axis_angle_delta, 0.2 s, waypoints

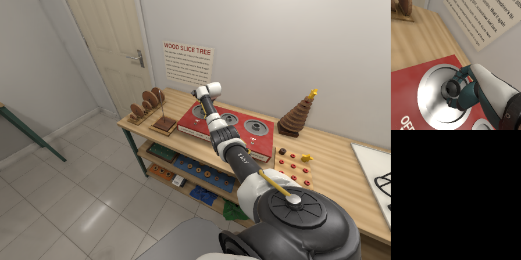R 640 -547 86, 0 0 -100, 85 -52 0, 47, tips 15 15 124, 24 78 126, 6 76 125, -10 43 56, -22 42 51. Base. Head -36 41. Camera 91 -53 611, 57 -43 -70, -58 -81 4

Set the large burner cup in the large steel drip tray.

position: 0.0 0.0 0.0; rotation: -0.92 -0.34 -0.19 0.1; gripper: 3.2; thumb: 0.1 1.1 -0.1; index: -0.1 -0.6 -0.1; middle: 0.1 -0.3 0.0; ring: 0.0 0.0 0.0; little: 0.0 0.0 0.0
base: 0.0 0.0 0.0
